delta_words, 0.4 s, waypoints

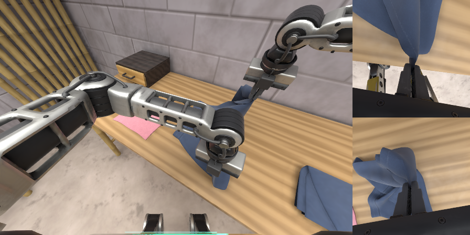R 278 260 340, 14 97 22, 85 0 -53, 4. L 122 389 122, 12 99 -8, 84 -14 -52, 4. Base. Head 0 48. Camera 1306, 0 74 67, 100 0 0

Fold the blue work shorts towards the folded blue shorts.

R left 11 away 6 ccw 1 close 3 L left 6 up 1 away 3 ccw 2 close 4 B500500482
